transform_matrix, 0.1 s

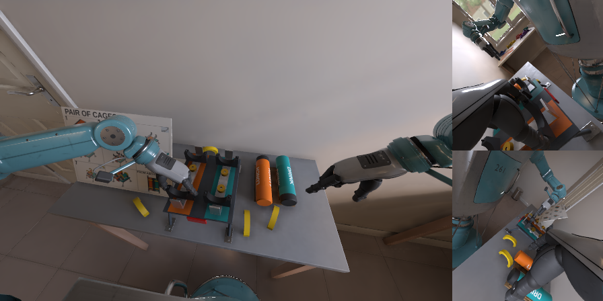R 371 -222 992, 0 0 -100, 6 100 0, 63, tips 15 -6 125, 15 100 126, 6 44 74. L 363 173 925, 1 -1 -100, 3 100 -1, 56, tips 16 4 125, 16 -89 128, 7 -45 62. Base. Head 8 47. Camera 161 11 1328, 68 10 -73, 14 -99 0
right matrix: -0.998 0.064 0.002 0.371 0.064 0.998 -0.002 -0.222 -0.002 -0.002 -1.000 0.992; gripper: 0.063; thumb: 0.015 -0.006 0.125; index: 0.015 0.100 0.126; middle: 0.006 0.044 0.074
left matrix: -0.999 0.033 0.009 0.363 0.032 0.999 -0.015 0.173 -0.010 -0.014 -1.000 0.925; gripper: 0.056; thumb: 0.016 0.004 0.125; index: 0.016 -0.089 0.128; middle: 0.007 -0.045 0.062
base: 0.000 0.000 0.000
head: 0.140 0.812

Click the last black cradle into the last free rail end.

right matrix: -0.998 0.064 0.002 0.371 0.063 0.998 -0.003 -0.221 -0.002 -0.002 -1.000 0.992
left matrix: -0.999 0.034 0.008 0.363 0.034 0.999 -0.010 0.175 -0.008 -0.010 -1.000 0.928; gripper: 0.040; thumb: 0.017 -0.036 0.124; index: 0.018 -0.059 0.127
